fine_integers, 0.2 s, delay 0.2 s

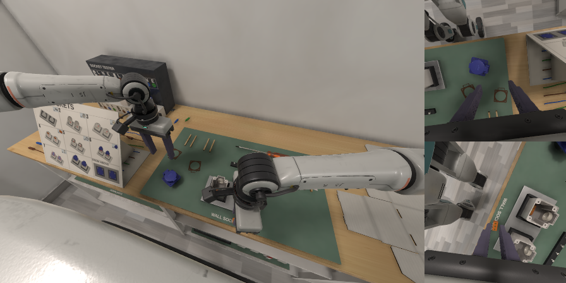R 287 -10 66, 0 0 -100, 96 27 0, 21. L 405 310 115, 0 0 -100, -1 100 0, 68. Base. Camera 145 25 544, 64 21 -74, 31 -95 0
28714,-1001,6640,-18929,-25057,15,2083,40544,31007,11533,109,-31396,-8,6785,0,0,0

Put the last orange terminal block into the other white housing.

28736,-891,4561,-18925,-25045,39,2083,40552,30994,11531,105,-31396,-14,6785,-4,-6,-3
